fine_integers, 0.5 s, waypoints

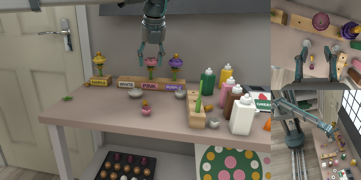R 646 562 938, -11 33 -94, 95 32 0, 52. Base. Camera 737 -37 1077, -22 90 -38, 97 23 -1
64631,56228,93767,-16628,-23061,-2969,5187,0,0,0

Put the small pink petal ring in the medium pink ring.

65910,42827,88064,-12808,-25095,-2307,3911,-9,-2,1
